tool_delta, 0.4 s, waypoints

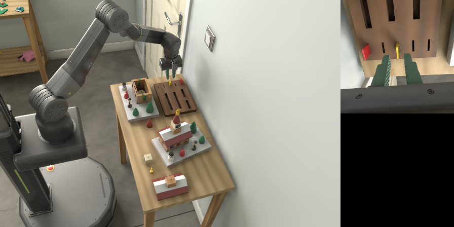R 88 1184 1237, 5 100 2, -95 5 -29, 22. Base. Camera 1273, 6 77 64, 100 -7 0

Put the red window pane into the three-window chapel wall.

R500438518502500501500 B500500500
